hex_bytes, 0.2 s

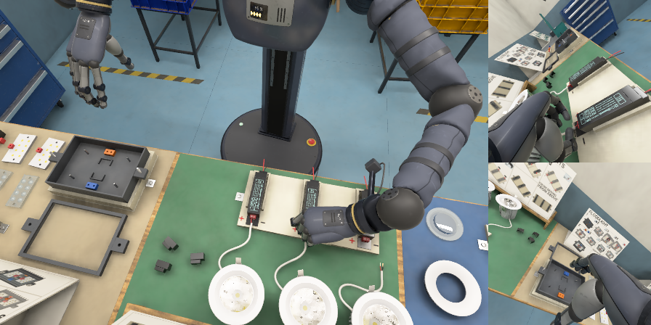R -297 431 458, 0 100 0, -34 0 -94, 96, tips 15 -12 123, 21 106 124, 4 106 125, -13 107 122, -28 104 102. L 126 659 197, -11 99 -3, 99 11 -9, 5, tips 15 -33 106, 18 -61 109, 7 -43 68, -10 -42 59, -22 -41 54. Camera 698, -4 86 50, 100 4 0

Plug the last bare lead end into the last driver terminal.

8028008008008007FF0008008008008008008008008008008008008008008008008CD9C676E8008007FFF3980D8017F780280D7F57F37FA8258008038117FF806811
